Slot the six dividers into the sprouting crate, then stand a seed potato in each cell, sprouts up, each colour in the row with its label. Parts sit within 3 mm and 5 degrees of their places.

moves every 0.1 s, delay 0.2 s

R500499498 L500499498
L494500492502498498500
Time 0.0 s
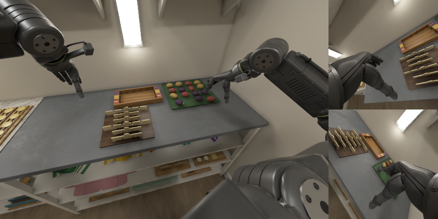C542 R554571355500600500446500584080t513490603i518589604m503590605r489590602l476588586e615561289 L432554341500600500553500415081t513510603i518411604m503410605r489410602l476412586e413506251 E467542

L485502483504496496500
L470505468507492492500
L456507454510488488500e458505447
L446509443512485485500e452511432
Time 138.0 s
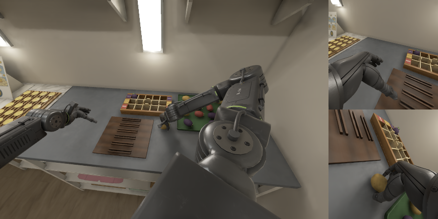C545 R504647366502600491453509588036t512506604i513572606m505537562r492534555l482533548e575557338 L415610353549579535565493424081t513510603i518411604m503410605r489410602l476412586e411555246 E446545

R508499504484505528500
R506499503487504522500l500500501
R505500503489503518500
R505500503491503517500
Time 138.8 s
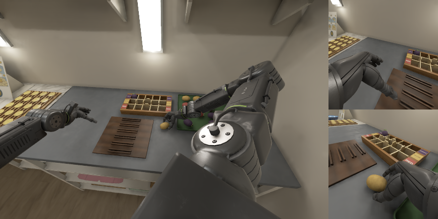C545 R506647369447576463456513589036t512506604i513572606m505537562r492534555l482533550e576553337 L415610353549580536565494424081t513510603i518411604m503410605r489410602l476412586e411555246 E446545

hold
hold
hold
hold
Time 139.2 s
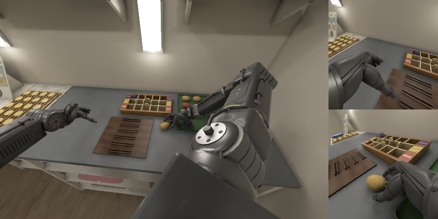C545 R507648368437565457455515588036t512506604i513572606m505537562r492534555l482533550e574555339 L415610352549580536565494424081t513510603i518411604m503410605r489410602l476412586e410555246 E446545

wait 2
Rt500501500
Rt500505500i500496500
hold
Rt500505500i500496500
Rt500504500i500496500
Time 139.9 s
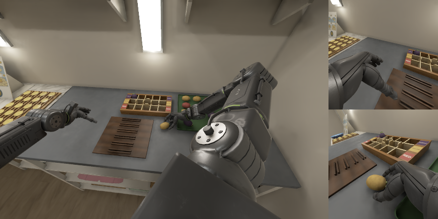C545 R507648368437565458455514588029t513511604i513569606m505537562r492534555l482533550e574555339 L415610352549580535565494424081t513510603i518411604m503410605r489410602l476412586e411555246 E446545

Rt500504500i500495500
Rt500504500i500495500
Rt500504500i500494500
Rt500504500i500494500
Ri500496499
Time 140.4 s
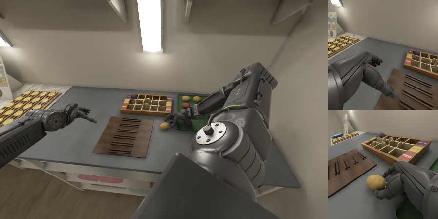C545 R507648368437565458455514588023t513514604i513564606m505537562r492534555l482533550e574555339 L415610352549580535565493424081t513510603i518411604m503410605r489410602l476412586e411555246 E446545

Rt500509499i501490498m500500498r500500498l500500499
Rt501516497i502485496m500500497l501500498
Rt501518496i502484496r500500497
Rt502519495i502482495m500500497l501500498
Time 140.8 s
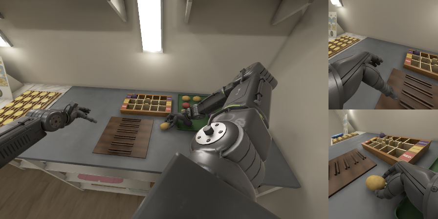C545 R507648368437565458455514588021t512516605i513561605m505537560r492534554l482533549e574555339 L415610352549580535565494424081t513510603i518411604m503410605r489410602l476412586e411555246 E446545

Rt502519495r500500498l500500498
Rt502519495i503481495m500500497r500500498l500500498
Rr500500498l500500498
R500493499t501520495m500500497r500500498
